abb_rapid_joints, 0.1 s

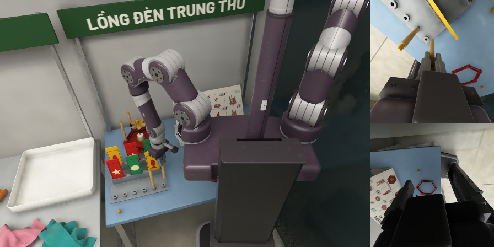R joints 32 16 12 141 0 11 36, 259 -310 384, 0 0 -100, -93 -38 0, 94. L joints 56 36 64 97 2 -17 -4, 168 352 162, -1 0 -100, 80 -60 -1, 13. Torso joints 965. Base. Camera -590 164 1140, 72 6 -69, 4 -100 -5
T_ROB_R: MoveAbsJ [31.6,15.6,11.8,141.4,0.4,11.1,35.8], vmax, fine, tool0;
T_ROB_R: g_MoveTo 94.0;
T_ROB_L: MoveAbsJ [55.7,36.1,63.9,97.3,1.7,-16.9,-4.3], vmax, fine, tool0;
T_ROB_L: g_MoveTo 12.8;
Set_torso [964.9];
Set_base [0.0,0.0,0.0];

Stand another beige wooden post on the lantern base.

T_ROB_R: MoveAbsJ [31.6,15.6,11.8,141.4,0.6,11.2,35.5], vmax, fine, tool0;
T_ROB_L: MoveAbsJ [44.5,34.2,60.9,97.4,0.3,-11.8,-2.8], vmax, fine, tool0;
T_ROB_L: g_MoveTo 0.0;
Set_base [-0.1,-0.1,0.0];
